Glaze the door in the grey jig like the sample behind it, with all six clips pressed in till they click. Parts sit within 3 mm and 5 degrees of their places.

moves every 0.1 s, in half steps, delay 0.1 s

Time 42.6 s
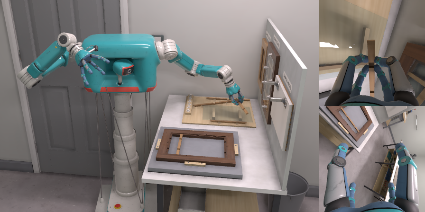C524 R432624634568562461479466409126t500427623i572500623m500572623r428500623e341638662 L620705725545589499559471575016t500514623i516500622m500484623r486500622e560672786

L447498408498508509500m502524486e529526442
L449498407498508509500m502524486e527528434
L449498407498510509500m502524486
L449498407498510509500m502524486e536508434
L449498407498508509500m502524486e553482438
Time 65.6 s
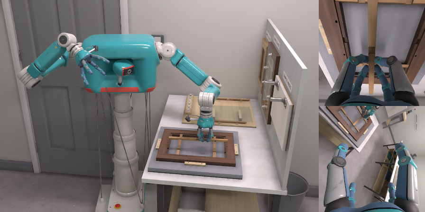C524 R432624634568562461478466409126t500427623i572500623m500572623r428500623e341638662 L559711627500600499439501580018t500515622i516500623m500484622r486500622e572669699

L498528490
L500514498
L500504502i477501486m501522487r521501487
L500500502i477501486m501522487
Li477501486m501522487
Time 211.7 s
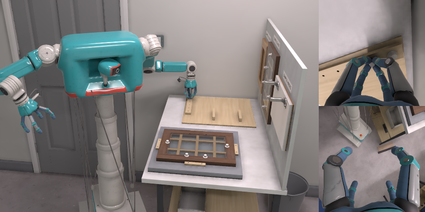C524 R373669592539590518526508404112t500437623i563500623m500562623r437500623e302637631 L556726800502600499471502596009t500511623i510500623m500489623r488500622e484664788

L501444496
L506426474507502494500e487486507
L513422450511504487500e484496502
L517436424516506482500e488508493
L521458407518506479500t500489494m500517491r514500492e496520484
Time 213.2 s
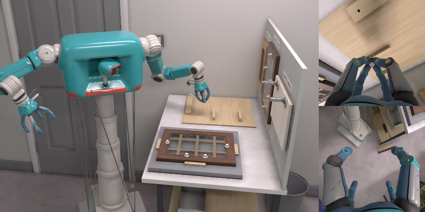C524 R373669591539590518526508404112t500437623i563500623m500562623r437500623e302637631 L572705735525597503488500599009t500511623i510500623m500489624r488500622e502675778

L503500394492510500500t500488493i483500490m501518489r515500491e574492482
L499500393492508500500t500490494i486500492m501516491r512500493e568502467
L493498393492508502500e570500458
L491498393493510504500t500490495e576494455
L491498393496510509500m501515491e588482448
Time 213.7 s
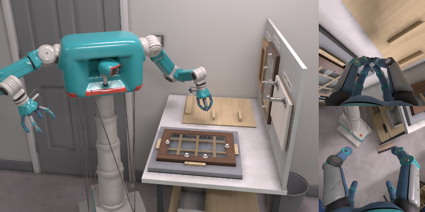C524 R373669591539590518526508404112t500437623i563500623m500562623r437500623e302637631 L571705703524597494498506600009t500511623i510500623m500489624r488500622e527672769

L491500393497508515500e598472437
L491502393503508520500t500489494i485500491m501516490r513500493e601464424
L489506394508508523500t500488493i483500490m501518489r515500492e595462409
L490512399509506520500t500487492i481500489m501520488r517500490e575470400
L493520409508504517500t500486492i480500488m501521487r518500490e553478405
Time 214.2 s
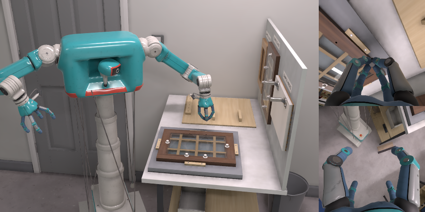C524 R373669591539590518526508404112t500437623i563500623m500562623r437500623e302637631 L567706676508600497504503600008t500511623i510500623m500489623r488500622e549665752

L494530433505504511500m501521487e526494430
L495534462501502506500m501521487
L496526484t500488494i483500491m501518490r515500492
L499514496t500490495i486500493m501515492r512500494
L500504500500502500500m501515492
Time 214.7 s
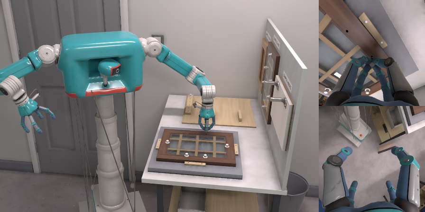C524 R373669591539590518526508404112t500437623i563500623m500562623r437500623e302638631 L566714663500600500505500600008t500511623i510500623m500489623r488500622e555664735

L500500502m501516491
Li485500491m501516491
hold
hold
L498500500496500501500
L499504502490500500500
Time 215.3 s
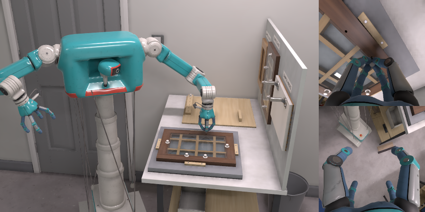C524 R373669591539590518526508404112t500437623i563500623m500562623r437500623e302637631 L566714663500600500506500600009t500511623i510500623m500489624r488500623e555665736

L501508504488500501500
L501508504
L500508502
L498510500
L498510500
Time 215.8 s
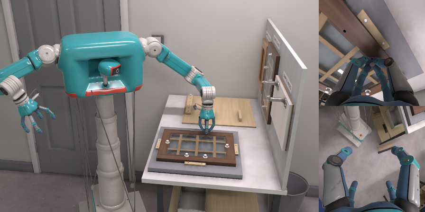C524 R373669591539590518526508404112t500437623i563500623m500562623r437500623e302638631 L566717663500600494506506600009t500511623i510500623m500489624r488500623e553665738

L500510502
L500508502
L500508500
L499510502
L499512502t500489494i484501491m501517491r515501492
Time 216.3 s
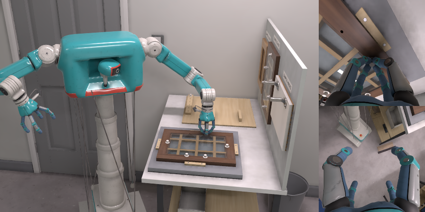C524 R373669591539590518526508404112t500437623i563500623m500562623r437500623e302637631 L566720663500600494506506600009t500511623i510500623m500489623r488500623e553666738

L499518502t500487493i483501490m501519489r517501490
L499522502t500486492i481501489m501521488r518501489
L499524502i480500488m500521487
L499530502
L499534502
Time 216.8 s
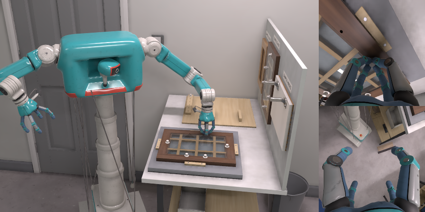C524 R372669592539590518526508404112t500437623i563500623m500562623r437500623e302637631 L566720663500600493506507600008t500511623i510500623m500489623r488500622e552667738

L502500500500500500500
L502500501500500502500
hold
hold
hold
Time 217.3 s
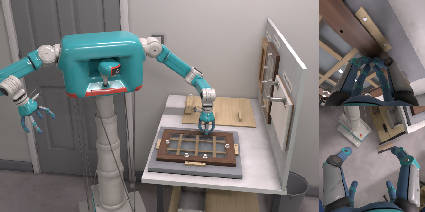C524 R372669592539590518526508404112t500437623i563500623m500562623r437500623e302638631 L566720663500600493506507600008t500510623i510500623m500489623r488500622e553666738

hold
L499498502502500500500
L499496502
hold
Lt500489493i482500489m500519489r515500491
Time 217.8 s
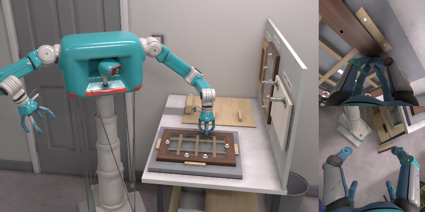C524 R373669591539590518526508404112t500437623i563500623m500562623r437500623e302638631 L566720663500600494506506600009t500511623i510500623m500489623r488500622e553666738

Lt500491495i485500491m500516491r512500493
Lt500489494i483500490m500518490r514500492
Lt500491495i486500492m500515492r512500494
Lt500497499i495500498m500505498r504500498
Lt500501500i501500500m500499500r499500500
Lt500502500i502500500m500498500r498500500
Lt500503500i503500500m500497500r497500500
Lt500504499i504500499m500496499r496500499
Lt500512500i513500500m500487499r488500500
Lt500512500i513500500m500488499r490500500
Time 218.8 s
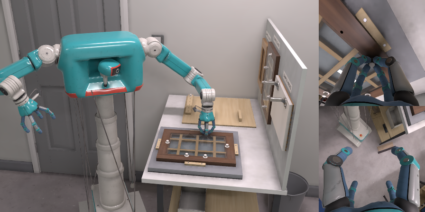C524 R373669591539590518526508404112t500437623i563500623m500562623r437500623e302637631 L566720663500600494506506600017t500515623i514500623m500485624r484500622e553666738

Lm500491500r492500501
Lt500504500
hold
hold
L500494500
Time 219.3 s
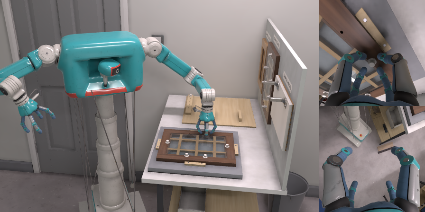C524 R373669591539590518526508404112t500437623i563500623m500562623r437500623e302637631 L566720663500600494506506600038t500526623i526500623m500474623r475500623e553666738

L500472502
L502446510498498499500
L504438540497496495500
L507442572493494489500
L508460595492492485500
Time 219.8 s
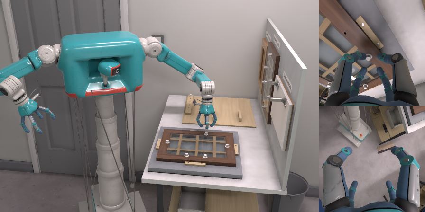C524 R373669591539590518526508404112t500437623i563500623m500562623r437500623e302638631 L567708671504600491504508600038t500526623i526500623m500474623r475500623e554660748

L508476603491490481500e459474613
L509488605493490481500e446476610
L509492607497490480500e440474601
L512496608503488485500
L510498609505488488500
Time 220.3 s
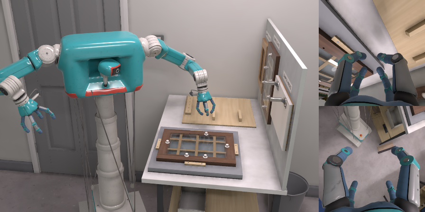C524 R373669591539590518527508404112t500437623i563500623m500562623r437500623e302638631 L571705700522597489496513599038t500526623i526500623m500474623r475500623e540653776

L507498607507488494500
L505498606508488498500
L501496607508488500500e432480549
L495496606511486502500e413512539
L490498605511486502500e400534528
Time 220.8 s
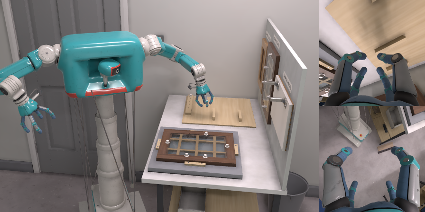C524 R373669591539590518526508404112t500437623i563500623m500562623r437500623e302637631 L572704727525597497486506599038t500526623i526500623m500474623r475500623e526646791

L486498604510488500500e395540517
L482498605510488498500e395538507
L480498604510486498500e401536497
L480498604510486498500e408536487
L480498604510486500500e417538479
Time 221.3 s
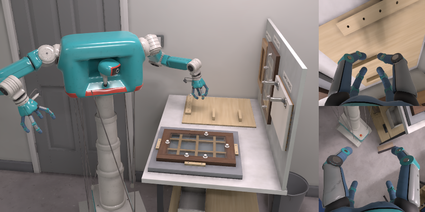C524 R373669592539590518526508404112t500437623i563500623m500562623r437500623e302638631 L568705759526596510472497596038t500526623i526500623m500474623r475500623e494657794

L480496604509486502500e432536473
L480498604506488507500e450522481
L480500606499488513500e472512488
L482500605492488516500e488494503
L482504605486488520500e502478516
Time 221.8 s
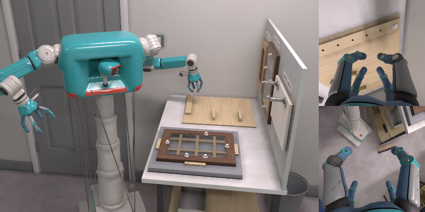C524 R373669592539590518526508404112t500437623i563500623m500562623r437500623e302637631 L562705788516598514462494592038t500526623i526500623m500474623r475500623e482661790

L482510605482490521500
L485522598482492519500
L488532585485492514500
L489542558490494509500e521512495
L493542530e516532482
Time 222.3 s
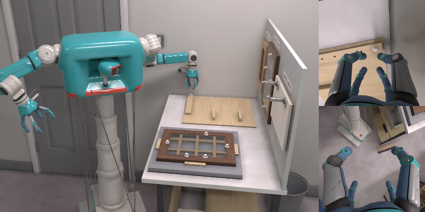C524 R373669592539590518526508404112t500437623i563500623m500562623r437500623e302638631 L558713811501600500455501589038t500526623i526500623m500474623r475500623e487657794

L498530511500498502500e510526483
L499516504
L500506500
L500502500
hold
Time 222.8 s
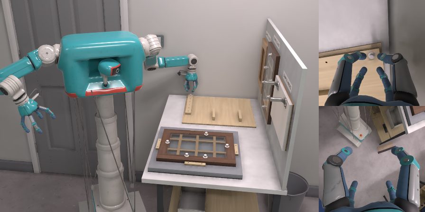C524 R373669592539590518526508404112t500437623i563500623m500562623r437500623e302637631 L557718813500600500455500589038t500526623i526500623m500474623r475500623e488661791

hold
L500498500
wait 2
L498518500500502498500t500495500i495500500m500505500r505500500
L498538500499502496500
L500540498t500495500i495500500m500505500r505500500
L500528498500500498500t500495500i495500500m500506500r505500500
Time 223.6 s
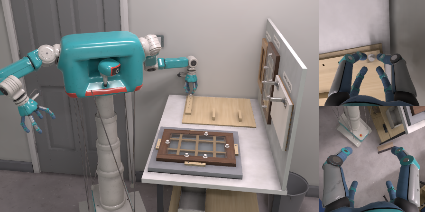C524 R373669592539590518526508404112t500437623i563500623m500562623r437500623e302637631 L557723813502600500455501589031t500522623i522500623m500478623r478500623e488663790

L500514500t500495500i495500500m500505500r505500500
Lt500495500i495500500m500505500r505500500
Lt500495500i494500500m500506500r506500500
Lt500495500i494500500m500506500r506500500
Lt500495500i494500500m500506500r506500500
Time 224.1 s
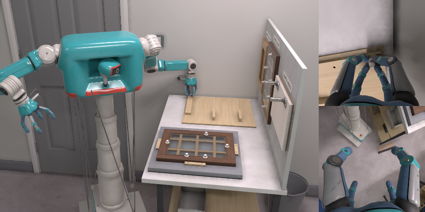C524 R373669592539590518526508404112t500437623i563500623m500562623r437500623e302637631 L557726812502600499455502589018t500515623i517500623m500484624r484500623e488664789

Lt500495500i494500500m500506500r506500500
Lt500498500i494500500m500502500r506500500
Lt500497498i494500497m500506497r506500497
Lt500492495i487500492m500514492r513500492
Lt500487492i481500487m500521487r520500487
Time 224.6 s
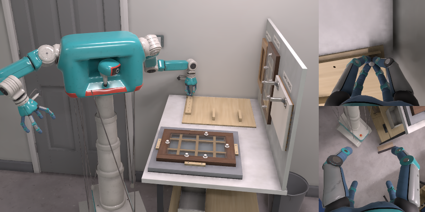C524 R373669592539590518526508404112t500437623i563500623m500562623r437500623e302637631 L557726812502600499455501589011t500512624i512500624m500488624r488500625e488664789

Lt500486492i480500487m500521487r521500486
Lm500520487r520500487
hold
Lt500488493
hold
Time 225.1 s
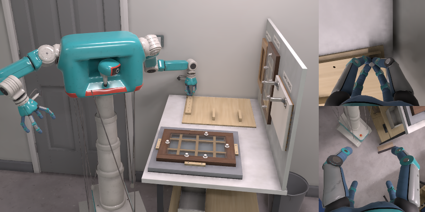C524 R373669592539590518526508404112t500437623i563500623m500562623r437500623e302637631 L557726812502600499455502589008t500511623i511500623m500489623r489500623e488664789

L500494500
L500470498
L501442494501500498500
L504422474507498494500
L507418451514498488500e469498499
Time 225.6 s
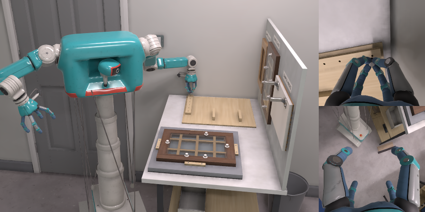C524 R373669592539590518526508404112t500437623i563500623m500562623r437500623e302637631 L558718811504600501455501589008t500511623i511500623m500489623r489500623e487662791

L508434424521498483500e465516484
L512458403522496478500
L513476392515496478500
L515488390508496482500
L517496391499496488500e516542465
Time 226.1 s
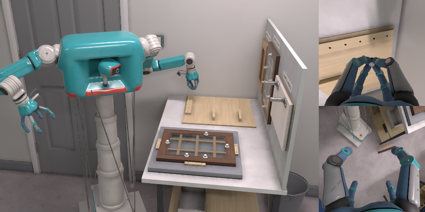C524 R373669592539590518526508404112t500437623i563500623m500562623r437500623e302637631 L561705785521596517451495587008t500511623i511500623m500489623r489500623e479668785

L517498393493498496500e531542466
L517498391488498501500e543540465
L517498391486498503500e552526477
L517500393487496505500e560504500
L518500395489496505500e569490512
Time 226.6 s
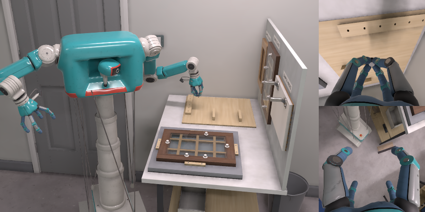C524 R373669591539590518526508404112t500437623i563500623m500562623r437500623e302637631 L565705755521597508449504586008t500511623i511500623m500489623r489500623e491675778

L516500393489498505500e575486511
L513498392490498502500e581484505
L509498393490498502500e584482498
L505498392490496502500e586482490
L497500392492496502500e586482481
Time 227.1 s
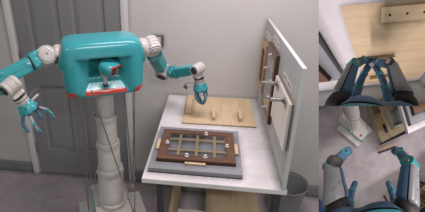C524 R373669592539590518526508404112t500437623i563500623m500562623r437500623e302638631 L568705725517598500446509584008t500511623i511500623m500489623r489500623e514671779

L488500392492498502500e586480473
L479498394493498504500e585480467
L469498398493496506500e585478459
L460500401494496508500e582478449
L452500403497498511500e582478437
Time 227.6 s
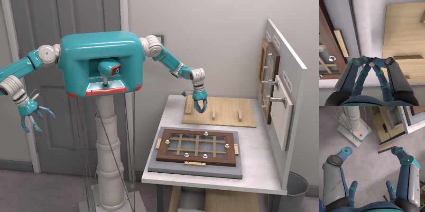C524 R373669592539590518526508404112t500437623i563500623m500562623r437500623e302638631 L561705696513599495444511582008t500511623i511500623m500489623r489500623e537665768

L450502405499498513500e578480424
L450506405503496512500e573482410
L451514409505496511500e557492402
L456522418505496511500e539500406
L468532444504498507500e515510435
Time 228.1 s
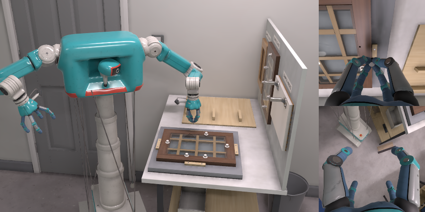C524 R373669591539590518526508404112t500437623i563500623m500562623r437500623e302638631 L547708671502600499441502580008t500511623i511500623m500489623r489500623e554662744

L480536470e497518464
L489528488500500502500
L497514497
L500506500i481501488m500519489
hold
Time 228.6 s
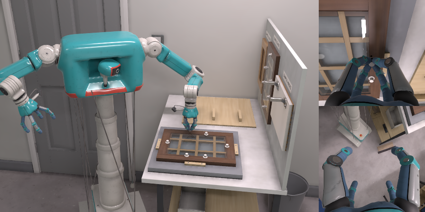C524 R373669591539590518526508404112t500437623i563500623m500562623r437500623e302638631 L544715666500600500440500580008t500511623i511500623m500489623r489500623e554665738

hold
hold
hold
L498500500496500499500
L497504503491500498500
L497506503491500498500
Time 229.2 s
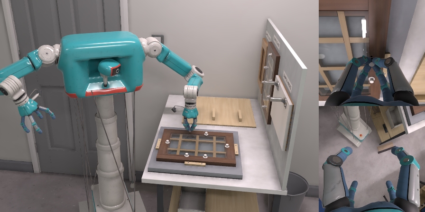C524 R373669591539590518526508404112t500437623i563500623m500562623r437500623e302638631 L544715666501600499440501580008t500511623i511500623m500489623r489500623e553665739

L497504503
L498506500498500500500
L500508500
L500508500
L500508502
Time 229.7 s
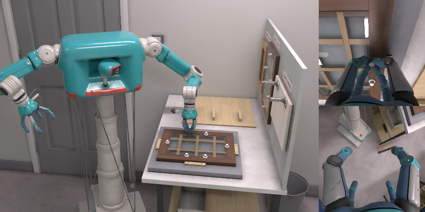C524 R373669591539590518526508404112t500437623i563500623m500562623r437500623e302638631 L544718666501600495440505580008t500511623i511500623m500489623r489500623e552666742

L499510502
L499510502
L498510500
L498512500
L499516502
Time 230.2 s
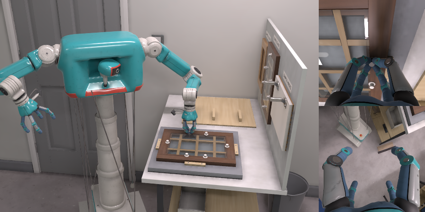C524 R373669591539590518526508404112t500437623i563500623m500562623r437500623e302638631 L544720666501600495440505580008t500511623i511500623m500489623r489500623e552666742

L499522502
L499526502m500520488
L499530502
L502500500500500500500
L500500500500500502500
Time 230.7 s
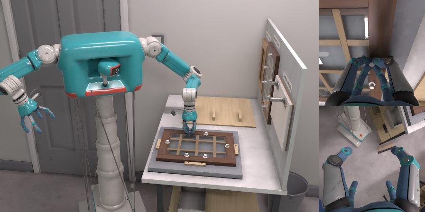C524 R372669592539590518526508404112t500437623i563500623m500562623r437500623e302638631 L544720666502600494440506580008t500510622i511500622m500489623r489500622e552667742

L500500500
hold
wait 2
L499496502
L499494502
L498494500502500500500
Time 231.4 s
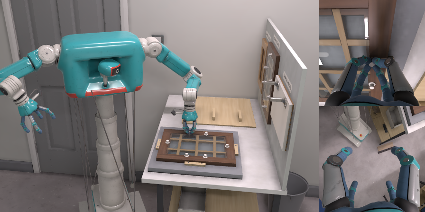C524 R373669591539590518526508404112t500437623i563500623m500562623r437500623e302638631 L544720666501600494440505580008t500511623i511500623m500489623r489500623e552666742

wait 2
Lt500491495i485500492m500515491r515500492
Lt500497498i495500497m500506497r505500497
Lt500501500i501500500m500499500r499500500
Lt500502500i502500500m500498500r498500500
L499496502t500503500i503500500m500497500r497500500
Lt500504500i504500500m500496500r497500500
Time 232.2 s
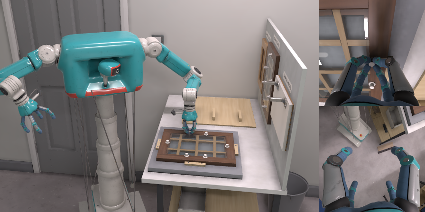C524 R373669591539590518526508404112t500437623i563500623m500562623r437500623e302638631 L544720666502600495441505580013t500513623i513500623m500486624r486500624e552666741

Lt500512500i512500500m500487499r488500499
Lt500519500i519500500m500480499r481500500
Lt500520500i520500500m500480499r480500500
Li515500500m500486500
hold
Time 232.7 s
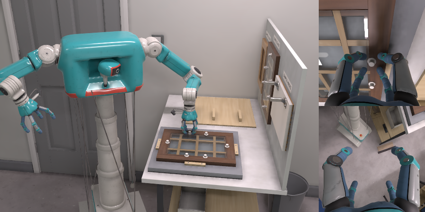C524 R373669591539590518526508404112t500437623i563500623m500562623r437500623e302638631 L544720666502600495441505580046t500530623i528500623m500470623r471500623e552666742

hold
hold
hold
L500494500
L500474500
L500448498498498500500
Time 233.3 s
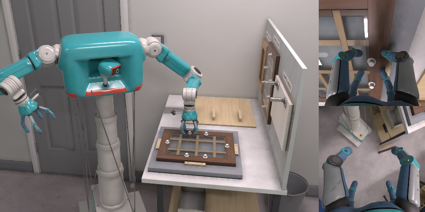C524 R373669591539590518526508404112t500437623i563500623m500562623r437500623e302638631 L544719666501600495440505580060t500537623i536500623m500464623r464500623e552666741

L495424495491492498500
L487408489483486496500
L472408478478482495500e514484488
L460418462478482495500e523480466
L447436449479482497500e525482443
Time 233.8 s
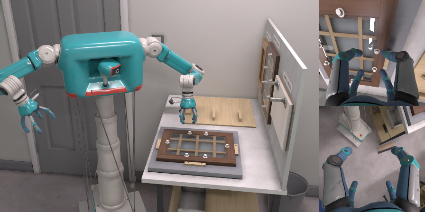C524 R373669592539590518526508404112t500437623i563500623m500562623r437500623e302637631 L539697662505598483433516572060t500537623i536500623m500464623r464500623e557661738

L438454439479482499500e511504427
L434472438479484499500e499516420
L436484439479484499500e491518422
L447492451484488500500e485520438
L461496464488492501500
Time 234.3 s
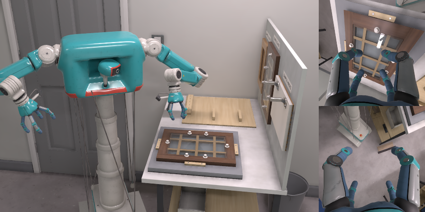C524 R373669591539590518526508404112t500437623i563500623m500562623r437500623e302638631 L523688646511594466423529557060t500537623i536500623m500463623r464500623e556664718

L479498482492496500500
hold
L499498502500500500500
hold
hold
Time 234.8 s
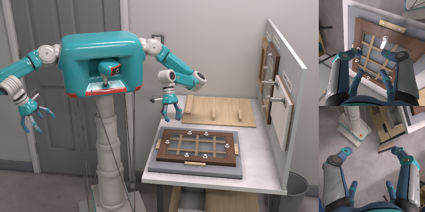C524 R373669591539590518526508404112t500437623i563500623m500562623r437500623e302638631 L519688643512592462421532553060t500537623i536500623m500463623r464500623e555666716

hold
hold
hold
hold
hold
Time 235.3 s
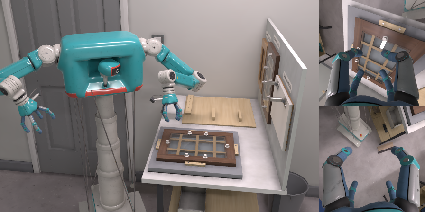C524 R373669591539590518526508404112t500437623i563500623m500562623r437500623e302638631 L519688643512592463421531553060t500537623i536500623m500464623r464500623e555666716

hold
hold
